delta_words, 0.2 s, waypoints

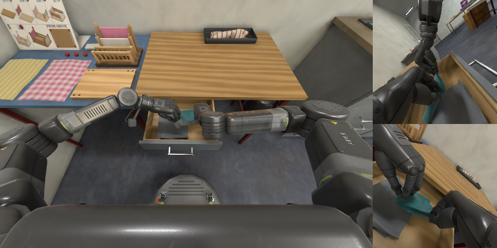R 49 503 309, -4 99 14, -7 -15 99, 0, tips 14 36 126, 19 51 126, 3 51 126, -13 47 122, -27 49 110. L -52 503 306, 36 93 2, -93 36 -3, 1, tips 15 -36 126, 23 -52 126, 3 -51 127, -13 -47 122, -28 -49 109. Base. Head 0 54. Camera 1289, 0 87 49, 100 0 0

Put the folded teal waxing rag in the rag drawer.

R left 1 down 8 near 8 tipnear 2t504524492i500487495m501493497r500499499l500500500 L down 8 near 8 close 1t502476491i498511496m501509496r500500500l500499500
